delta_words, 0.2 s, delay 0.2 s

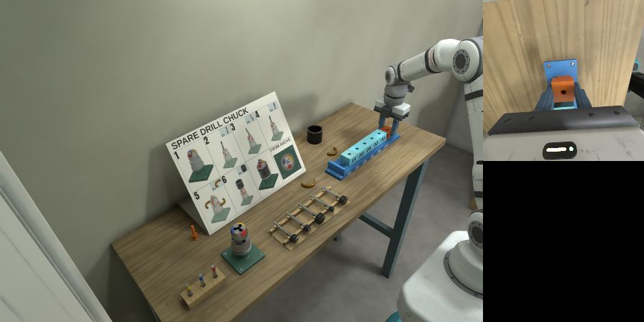R 487 747 1084, 0 100 0, 63 0 -78, 39. Base. Camera 1690, -6 61 79, 100 9 0

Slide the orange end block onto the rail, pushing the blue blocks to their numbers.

R left 28 down 4 near 21 tipaway 0 close 10 B500500500
